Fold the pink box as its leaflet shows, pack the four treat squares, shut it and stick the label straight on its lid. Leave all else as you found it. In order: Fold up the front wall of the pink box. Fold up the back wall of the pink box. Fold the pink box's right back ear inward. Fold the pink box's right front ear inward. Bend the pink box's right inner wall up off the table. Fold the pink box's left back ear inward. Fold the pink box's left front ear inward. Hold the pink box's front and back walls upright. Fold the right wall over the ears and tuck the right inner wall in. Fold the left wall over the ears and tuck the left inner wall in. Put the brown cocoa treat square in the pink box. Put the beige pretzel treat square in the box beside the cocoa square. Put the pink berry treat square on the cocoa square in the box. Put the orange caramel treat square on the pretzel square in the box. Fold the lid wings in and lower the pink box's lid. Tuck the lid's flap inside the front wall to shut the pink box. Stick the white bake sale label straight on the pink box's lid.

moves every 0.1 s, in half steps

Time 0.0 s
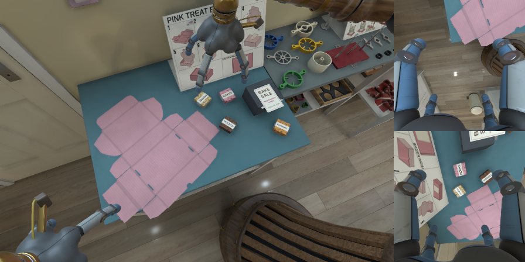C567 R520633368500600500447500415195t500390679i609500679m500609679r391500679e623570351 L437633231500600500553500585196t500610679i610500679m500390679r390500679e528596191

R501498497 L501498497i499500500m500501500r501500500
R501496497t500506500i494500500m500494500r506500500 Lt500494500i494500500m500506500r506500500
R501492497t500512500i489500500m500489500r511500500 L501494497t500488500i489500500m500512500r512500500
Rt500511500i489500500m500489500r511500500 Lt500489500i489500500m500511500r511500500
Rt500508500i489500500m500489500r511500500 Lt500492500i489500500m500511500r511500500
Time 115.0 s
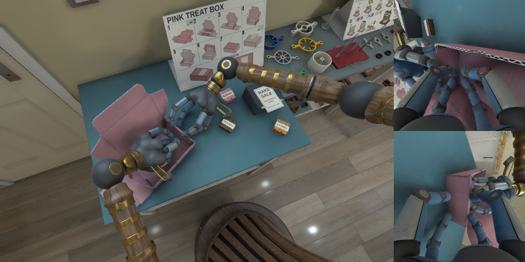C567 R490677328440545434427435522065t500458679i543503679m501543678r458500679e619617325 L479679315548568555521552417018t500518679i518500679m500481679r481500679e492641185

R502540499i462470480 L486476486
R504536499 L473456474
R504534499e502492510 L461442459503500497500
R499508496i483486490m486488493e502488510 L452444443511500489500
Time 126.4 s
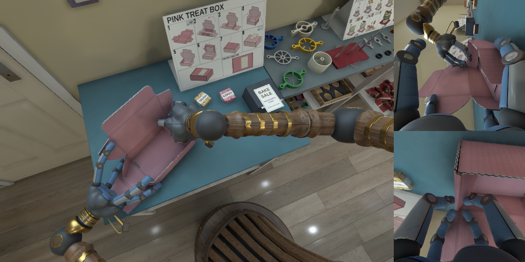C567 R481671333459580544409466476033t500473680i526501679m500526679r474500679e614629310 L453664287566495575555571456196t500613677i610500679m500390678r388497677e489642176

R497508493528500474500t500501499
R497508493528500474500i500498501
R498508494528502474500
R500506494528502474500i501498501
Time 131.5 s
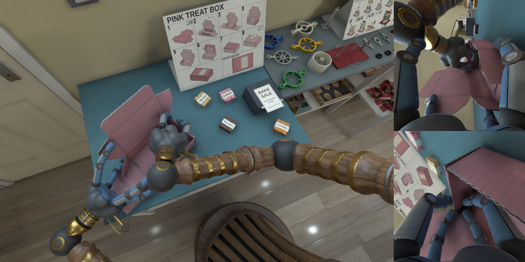C567 R480674332500558581404524483033t500473680i524501677m500526679r473499679e578658296 L453664287566495575555571456196t500613677i610500679m500390679r387497677e491668175

Rt500515492i511487505
Rr501501499
R503518501498502501500r502501499
R503522501493502505500i512487506
R503524501490500508500t500516492i512486506
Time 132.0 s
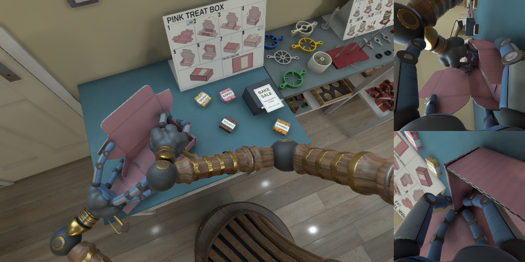C567 R480674332500560580404522483033t500473679i524501678m501526679r473499679e578658296 L453664287566495575555571456196t500613677i610500679m500390679r387497677e491668175

R503526501492500507500t500516492i512486506r503502500
R502524499i511486504
Rt500516492r506503498
Rr507504498
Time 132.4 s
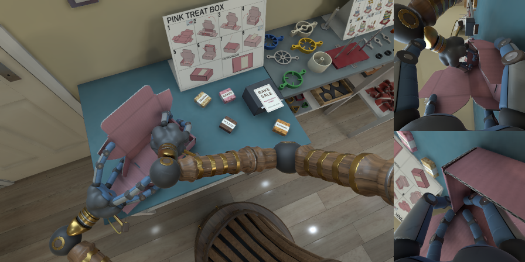C567 R480675332497563578403518482033t500473679i527501680m500526679r470498680e580659295 L453664287566495575555571456196t500613677i610500679m500390679r387497677e491668175

R502520499i509486502
R502524499r508505497
R501528497t500516492i509485502r509505497
R501528497t500516492r510505497
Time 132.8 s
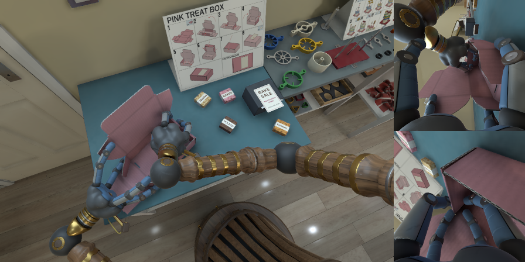C567 R480675332497562578403518482032t500474679i527501679m500526679r470498680e581659294 L453664287566495575555571456196t500613677i610500679m500390679r387497677e491668175

hold
Rt500517492r512506496
Ri508485502
R499524498r513506495
R500510496497500497500r514507495
R502498493492496495500t500515493i509484503m500502501r513507496
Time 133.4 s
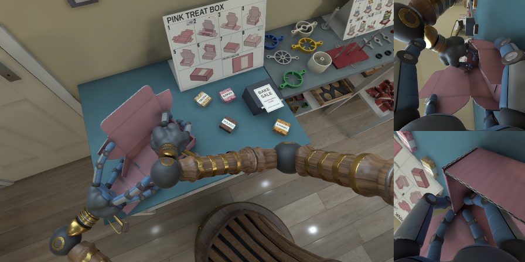C567 R480675332496563578404518481031t500475679i529501680m500526679r471499680e581659294 L452664287566495575555571456196t500613677i610500679m500390679r387497677e491668175

R503490492486486492500i508484502m500502500r513507495
R507488491481478490500t500511493i508484501m500503500r511507495 L504498500
R512488491479476489500
R510494492481478490500t500508494i504484499r511508494
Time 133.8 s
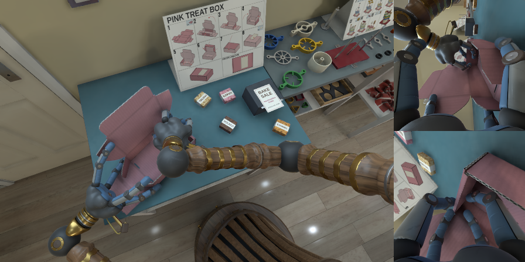C567 R481673331489573567408519465031t500478677i536500682m500529679r471497680e584660295 L452664286566496575555570455196t500614677i610500679m500390679r388497677e492668174

R506498493488486492500t500506495i501484498r511510493
Rt500504496i498485498
R500502494499496496500t500503498i496485498r512512494
Rt500502499i495485498r512513494
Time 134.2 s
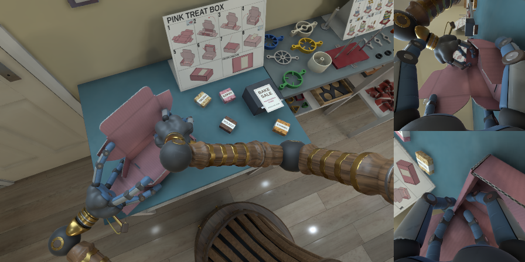C567 R481673331488576564410519461032t500477676i537500681m500529679r470495679e585660296 L452664287566496575555570455196t500614677i610500679m500390679r388497678e491668175

Rt500501499i493485497r512514494
R502502495499494498500t500500499i492485496
R504502494502486506500t500499500i491486496r513515493
R507502491503478514500t500499501i489486495r513516493e559524469
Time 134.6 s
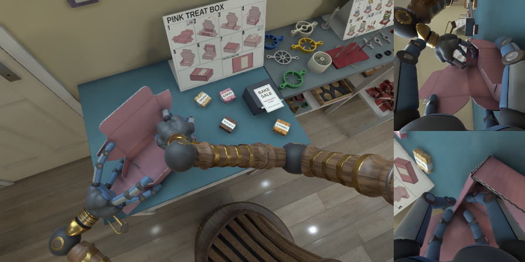C567 R481673331482575564411515457034t500476676i534500680m500529679r467495680e588661294 L452664287566496575556570455196t500614677i610500679m500390679r388497677e492668175

R507502491504478516500t500497502i492493497m500498499r510511495
R505502492504480511500t500499501i491498497m500494498r512506495
R502506493504486505500t500496502i496498499m500501500r507507497
R498508494i497498499r508508497
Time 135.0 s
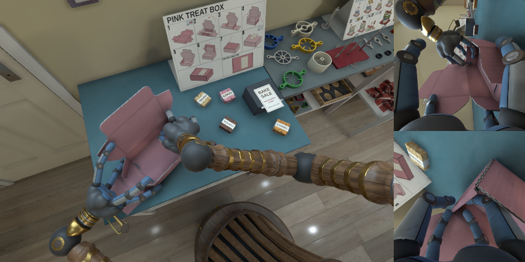C567 R482674330471573562414509450035t500472678i529501679m500527678r467493680e597665287 L453664286566496575556570455196t500615676i610500679m500390679r388497677e492668174

Rr509508497
Ri498497500r509509497
Rr510510496
Rr511511495
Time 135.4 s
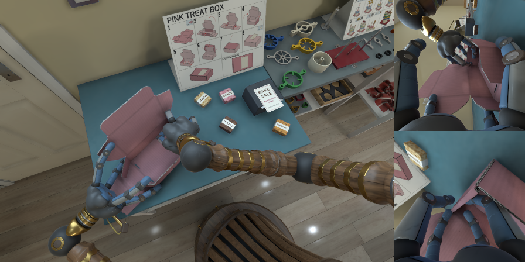C567 R482674330471573562414510449039t500471679i529501679m500529679r467493680e597665287 L453664287566496575556570455196t500615676i610500679m500390679r388497677e492668174

R500498494i498496499
R499498492503498501500i499496499r512512494
R496494491506510500500r513513494
R492490490509522501500i499495499r513514494
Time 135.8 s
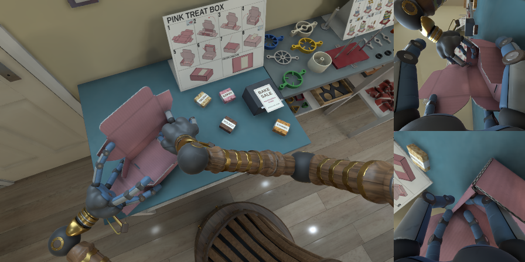C567 R482674330476571566411511455039t500471679i529501679m500530679r467495680e595665287 L452664286566496575555570454196t500615676i610500679m500390679r388497677e491668174

R489492489509530501500r514514493
R489494489509532501500r514515492
R494494490506518500500r515514492
hold
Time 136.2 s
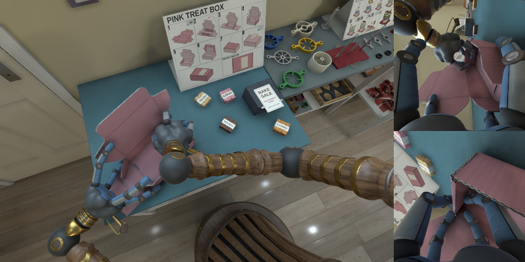C567 R480672330488568572405512473039t500471679i529499678m500530679r468501680e585662291 L452664286566496575555569454196t500615676i610500679m500390679r387497677e491668174

Ri499498500r516511492
Ri499498500r516510492
R499502492502498499500i499498500
R500506494503498492500r517509492
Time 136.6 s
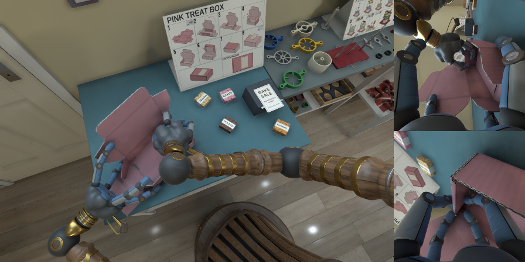C567 R481673330489568573404513474039t500471679i529500679m500530679r468502680e585662291 L452664286566496575555570454196t500615676i610500679m500390679r387497677e491668174

R500510494503498486500r518509491
R500514494503496486500
R500516494501496487500r519508491
R501516491502496489500i499495500r519509490
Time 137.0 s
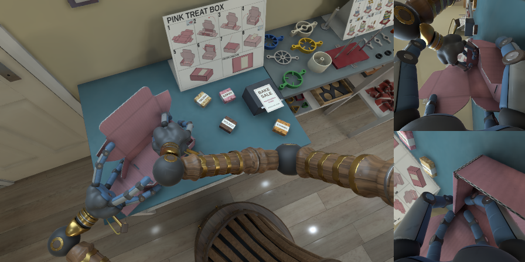C567 R481675330495567574406522474039t500471679i529502679m500530679r468500680e582660293 L452664286566496575555570454196t500615676i610500679m500390679r387497677e491668174

R501520491501496491500r520509490
R502520493i500494500
Ri501494501r524511489
Ri502494501r525511488
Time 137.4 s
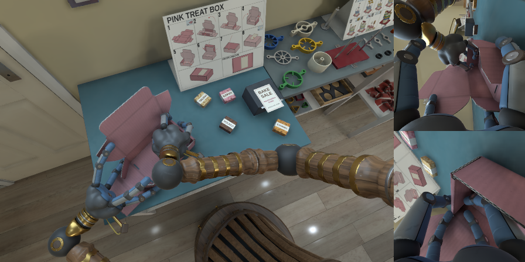C567 R481676329496565576407524474039t500471679i527501678m500530679r464498681e582660293 L452664286566496575555570455196t500615676i610500679m500390679r387497677e491668175

Rr527512487
Ri503494501r528512487
R501516497495498493500r529512486
R501522497496498489500i504494501r530513485
R503528497495496487500i504493501r531513485
